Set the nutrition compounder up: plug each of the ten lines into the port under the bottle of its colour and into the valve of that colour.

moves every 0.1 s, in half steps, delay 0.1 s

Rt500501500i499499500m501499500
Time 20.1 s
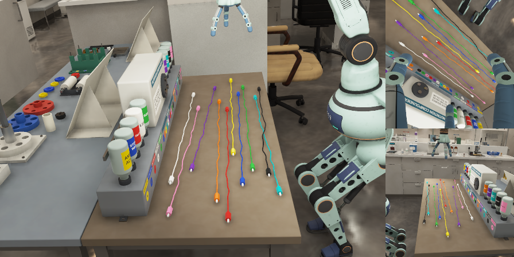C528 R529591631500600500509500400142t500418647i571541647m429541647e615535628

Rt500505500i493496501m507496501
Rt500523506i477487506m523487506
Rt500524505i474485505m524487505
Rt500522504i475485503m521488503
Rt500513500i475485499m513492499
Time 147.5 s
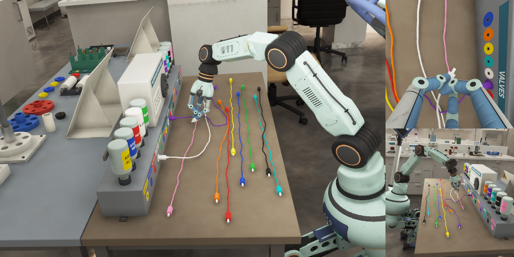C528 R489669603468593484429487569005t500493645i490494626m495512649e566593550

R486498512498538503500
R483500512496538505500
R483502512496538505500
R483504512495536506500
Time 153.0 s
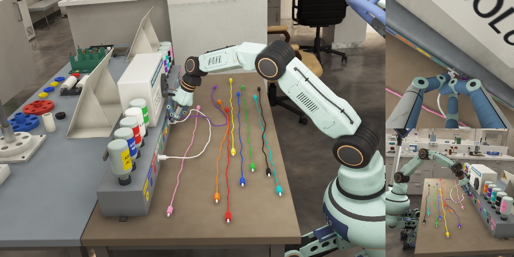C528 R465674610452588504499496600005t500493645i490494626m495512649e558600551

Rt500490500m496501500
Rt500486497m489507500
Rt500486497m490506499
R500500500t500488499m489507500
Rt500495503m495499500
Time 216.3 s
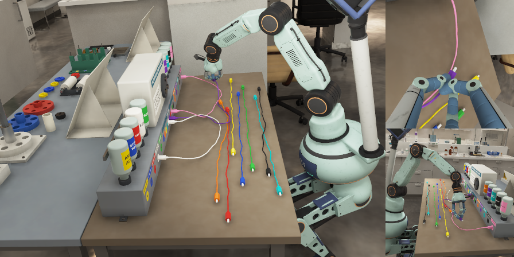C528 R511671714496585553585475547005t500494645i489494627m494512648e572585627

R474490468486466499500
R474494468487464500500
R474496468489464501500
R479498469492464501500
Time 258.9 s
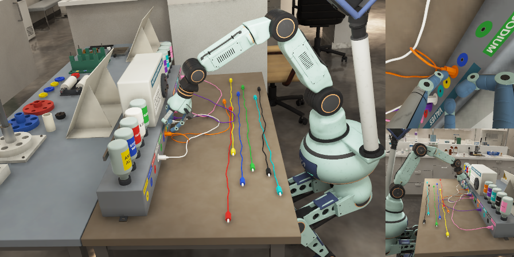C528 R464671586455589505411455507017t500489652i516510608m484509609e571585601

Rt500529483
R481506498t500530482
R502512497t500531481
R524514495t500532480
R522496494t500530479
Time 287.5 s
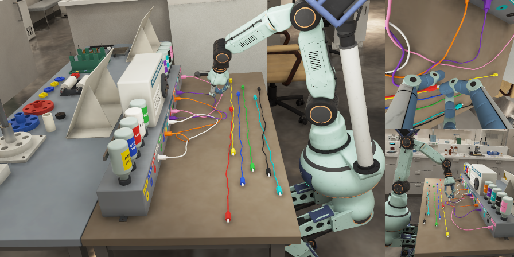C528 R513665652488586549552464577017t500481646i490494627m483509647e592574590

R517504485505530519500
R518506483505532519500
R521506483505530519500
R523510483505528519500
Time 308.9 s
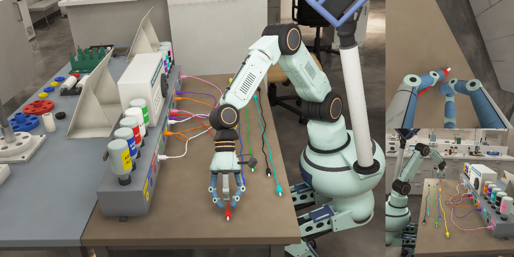C528 R510679474495582443410471467017t500481647i490494627m484510647e565588566

R500520500
R502510501
hold
hold
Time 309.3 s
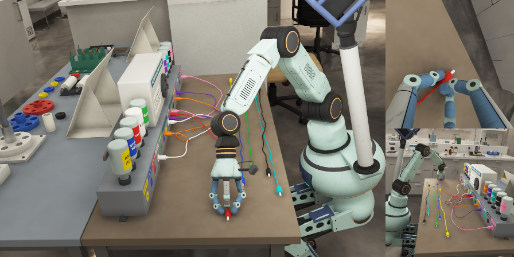C528 R510683473495582443410471467017t500481647i490494627m484510647e564590565

hold
Rt500511500m511493498
hold
Rt500509500
Rt500510498m510493497
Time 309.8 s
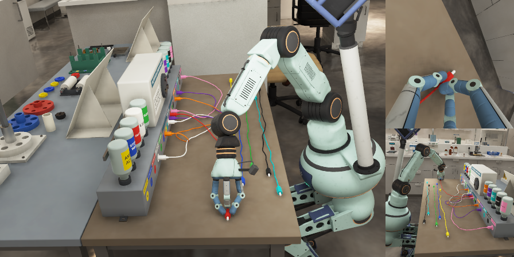C528 R510683473495582443410471467009t500487648i490494627m489507647e564590565

Rt500513496m514488494
Rt500516494m514487493
Rt500517492
Rt500517489
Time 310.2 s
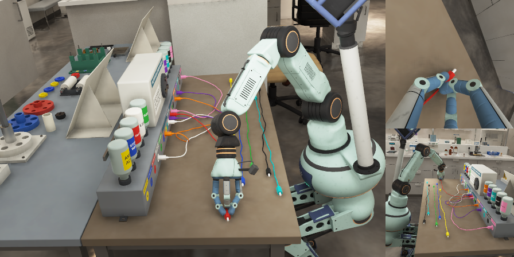C528 R510683473495582443410471467006t500491649i490494627m492510649e564590565

Rt500516488
hold
hold
hold
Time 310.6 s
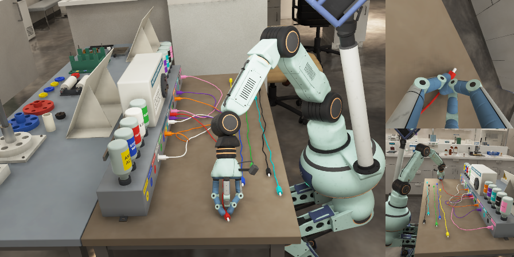C528 R510683473495582443410471467005t500494646i489494627m493512649e564590565

R500488500499500502500
R499474502
R496460505497506500500
R493454510497514498500
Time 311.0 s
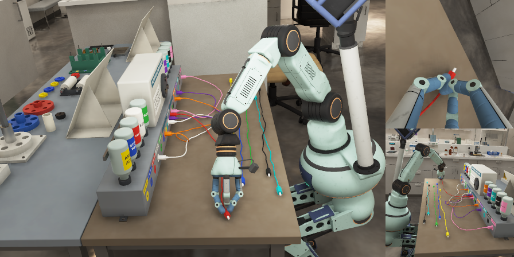C528 R510681473494582443410470467005t500494646i489494627m494512649e565589566

R485460523501524496500
R475468536503530492500
R471478541504534491500
R471486538506534489500
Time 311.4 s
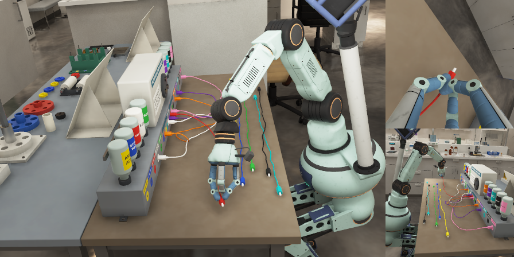C528 R507673477488582443406472479005t500494646i489494627m494512649e569585570

R473490535506536489500
R472494537506536489500
R475496536504536491500
R476496535506536492500
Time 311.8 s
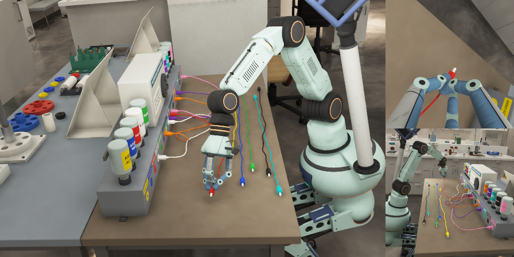C528 R500670487480585452402481507005t500494646i489494627m494512649e570584573

R478498531505536494500
R477498530503536492500
R477498530502536494500
R477498530502536497500
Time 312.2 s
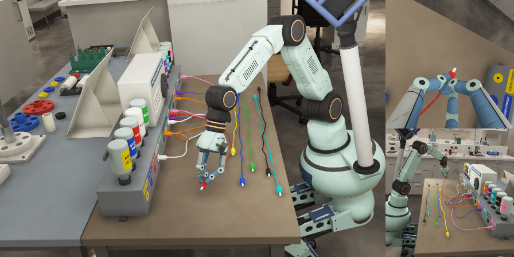C528 R495669494474588461406486533005t500494646i489494627m494512649e571583574

R480498530502536497500
R478498531502538497500
R477500530501536498500
R475500529500536500500
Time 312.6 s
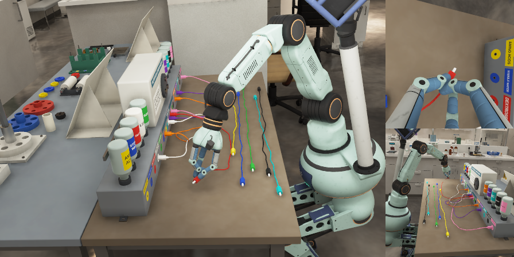C528 R490669501467589470418488557005t500494646i489494627m494512649e571583574

R477500530500538500500
R476500532499538502500
R476500532498536503500
R474502531498538503500
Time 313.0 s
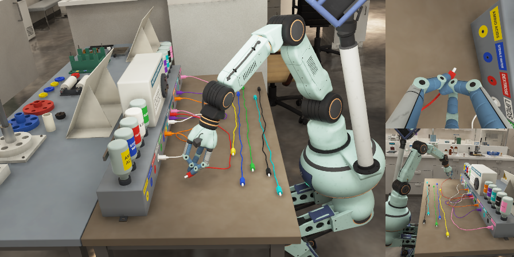C528 R484669508460589480437488577005t500494646i489494627m494512649e570583574

R473502532496538505500
R471502531498536506500
R467502533497536508500
R463506532497536508500
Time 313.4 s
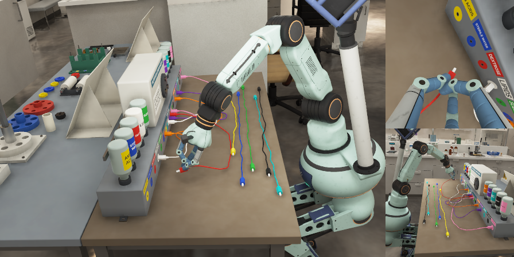C528 R478669515452587491461489591005t500494646i489494627m494512649e569584574

R458512528497536508500
R455516523496532509500
R453520515497524508500
R458520508499514504500
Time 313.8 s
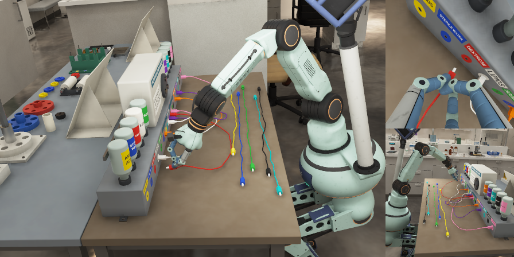C528 R470671521447585500484490598005t500494646i489494627m494512649e565587572

R475512503
hold
hold
hold
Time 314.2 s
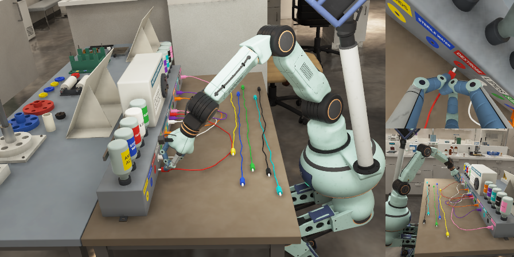C528 R463674523445583504493490599005t500494646i489494627m494512649e562590570

R500502500500502500500
R496500502
R492500501500502500500
R490500503500502500500
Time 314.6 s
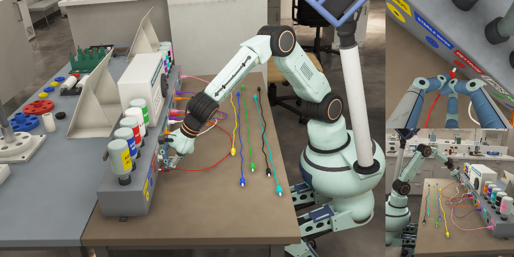C528 R463674523445583505494490599005t500494646i489494627m494512649e561590569

R490500503500502500500
R490500503
R490500503
R494502501501502508500
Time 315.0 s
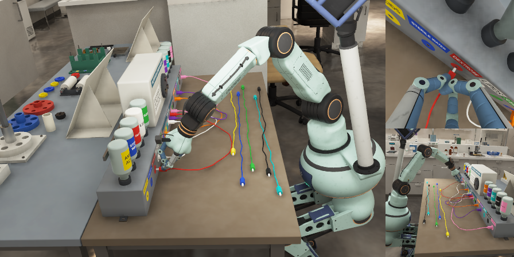C528 R461674524445583505495490599005t500494646i489494627m494512649e560591569

R498504499500500513500
R499502502500492503500
R495496506500486487500
R492494504499496482500
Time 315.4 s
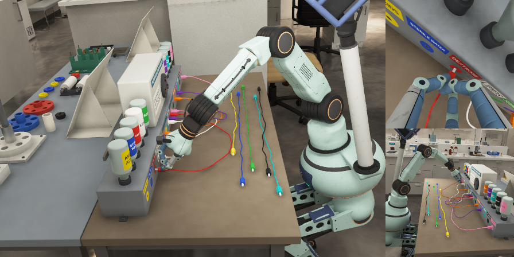C528 R460674524441581505493489599005t500494645i489494627m494512649e561590569

R492494497498512483500
R495500494501518496500
R498504493501516511500
R500506497501504516500
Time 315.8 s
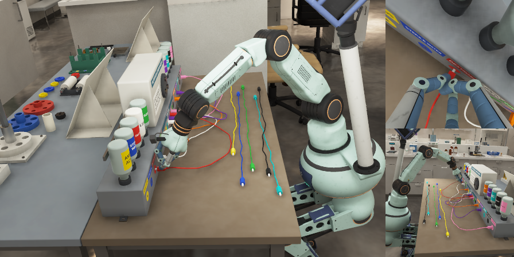C528 R459673524450586506496491600005t500494645i489494627m494512649e558593568

R497504500500492510500
R493500502500490503500
R490498503501496496500
R489498501499500494500
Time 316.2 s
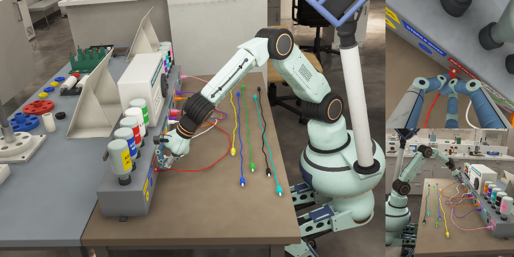C528 R459674524444582506496490599005t500494645i489494627m494512649e559592568

R490500503499500494500
hold
R494504501500500503500
R498502499
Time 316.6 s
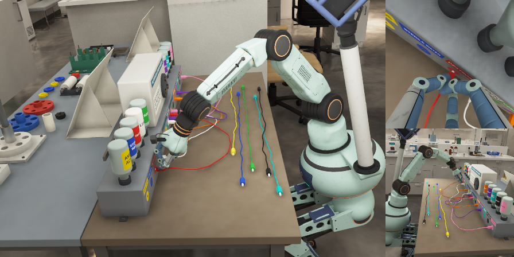C528 R458673524447585506495490599005t500494645i489494627m494512649e558593568

R498502499
hold
hold
hold
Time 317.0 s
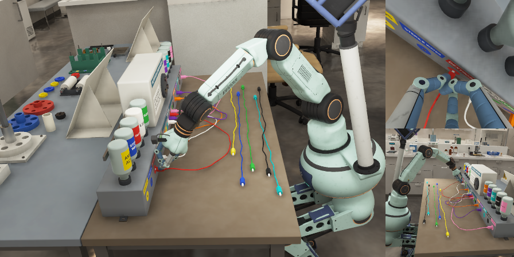C528 R458674524446584506496490599005t500494645i489494627m494512649e559592568

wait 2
Rt500485500m493504501
Rt500487497m489506501
Rt500487497m489507500
Rt500489500m492504500
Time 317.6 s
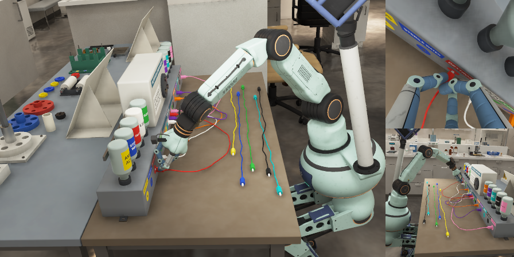C528 R458674524446584506496490599014t500485644i489494627m490514649e558592568

Rt500495503m497497499
Rm499494498
Rt500501502
Rm500497498
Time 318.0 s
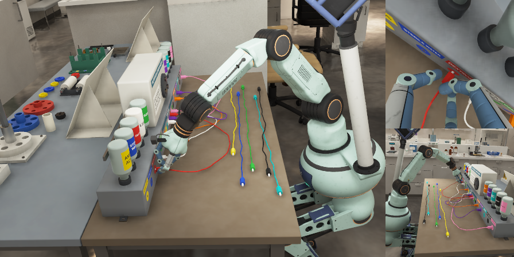C528 R458674524446584506496490599023t500476645i489494627m482514649e558592568

Rt500501501
hold
hold
R513496500501496498500
R524492501507486498500
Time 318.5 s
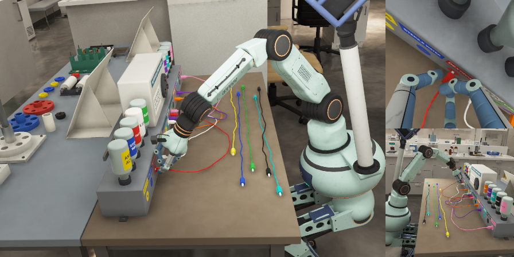C528 R458674524446584506495490599021t500477647i489494627m483511647e558592568

R527490501520464497500
R520492500535440494500
R513494500544424491500
R510496500549416489500
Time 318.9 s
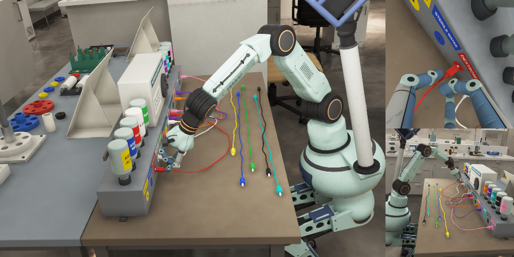C528 R463672524447585504463473589021t500477647i489494627m483511647e562589570

R504498501551410489500m499499500
R500500500550412491500
R498500499546420492500
R500500500540432493500
